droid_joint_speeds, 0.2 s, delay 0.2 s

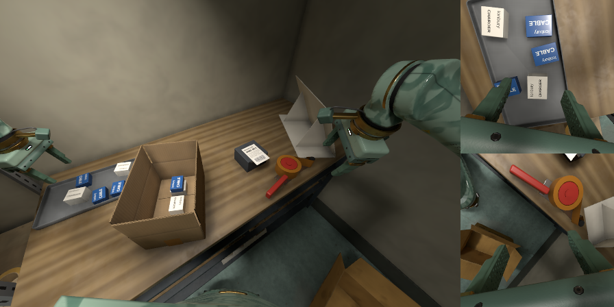R joints 73 55 -51 125 129 -138 24, 425 -254 283, 27 -1 -96, 96 0 27, 80. L joints 93 83 -94 77 127 -95 -63, 415 587 182, 10 -11 -99, -99 -10 -9, 68. Torso joints 399. Base. Head 3 45. Camera 127 5 578, 71 4 -71, 5 -100 0

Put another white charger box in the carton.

[0.00, 0.00, 0.00, 0.00, 0.00, 0.00, 0.00, 0.27, -0.13, -0.22, -0.14, -0.66, 0.30, 0.04, -0.19, 0.38, 0.000, 0.000, 0.000, 0.00, 0.00, 0.00]
